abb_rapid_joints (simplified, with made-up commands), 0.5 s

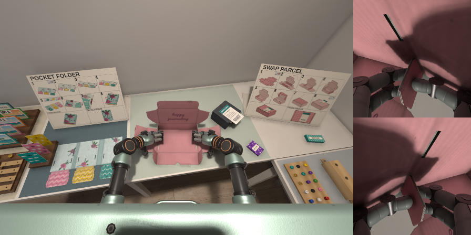R joints -10 -3 96 38 -48 -120, 502 -110 827, 63 48 -62, -35 88 33, 0, tips 0 -8 127, 12 8 132, -12 10 130. L joints -10 -5 95 36 -48 -121, 502 99 826, 63 -48 -61, 35 88 -33, 0, tips 0 9 127, 12 -8 132, -12 -9 130. Torso joints 796. Base. Head 0 56. Camera 120 0 1546, 56 0 -83, 0 -100 0
T_ROB_R: MoveAbsJ [-10.0,-2.8,95.6,37.7,-48.0,-120.2], v10, fine, tool0;
T_ROB_R: g_MoveTo 0.3;
T_ROB_R: Set_thumb [0.0,-8.4,126.6];
T_ROB_R: Set_index [11.5,8.3,132.0];
T_ROB_R: Set_middle [-11.5,9.7,130.4];
T_ROB_L: MoveAbsJ [-10.0,-4.7,95.2,36.3,-47.8,-121.1], v10, fine, tool0;
T_ROB_L: g_MoveTo 0.4;
T_ROB_L: Set_thumb [0.0,8.6,126.6];
T_ROB_L: Set_index [11.5,-8.3,132.0];
T_ROB_L: Set_middle [-11.5,-9.4,130.3];
Set_torso [795.9];
Set_base [0.0,0.0,0.0];
Set_head [0.0,56.1];

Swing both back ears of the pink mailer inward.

T_ROB_R: MoveAbsJ [0.4,-3.9,93.5,24.8,-71.5,-100.0], v150, fine, tool0;
T_ROB_R: g_MoveTo 0.0;
T_ROB_R: Set_thumb [0.0,4.9,120.4];
T_ROB_R: Set_index [11.5,-7.3,120.3];
T_ROB_R: Set_middle [-11.5,-7.2,120.4];
T_ROB_L: MoveAbsJ [0.5,-5.7,93.1,23.4,-71.5,-100.6], v150, fine, tool0;
T_ROB_L: g_MoveTo 0.0;
T_ROB_L: Set_thumb [0.0,-4.4,120.6];
T_ROB_L: Set_index [11.5,7.4,120.7];
T_ROB_L: Set_middle [-11.5,7.2,120.2];
